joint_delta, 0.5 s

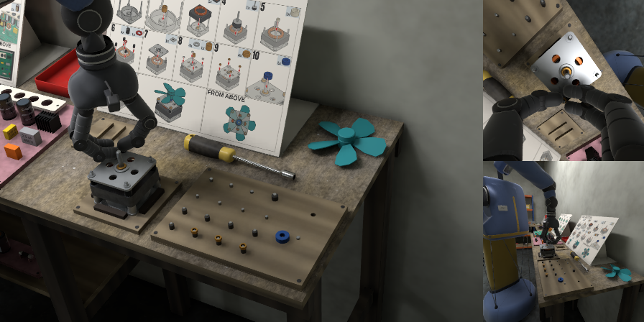R joints 114 15 -112 118 -66 14 -3, 602 50 62, -1 -1 -100, -97 -24 1, 1, tips 0 -13 158, 15 8 159, -15 13 160. Torso joints 575. Camera 787 -917 766, 2 79 -62, 99 -9 -7

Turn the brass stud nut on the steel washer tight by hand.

R495504509503493497654499t500517489i500488494m500482491 T499
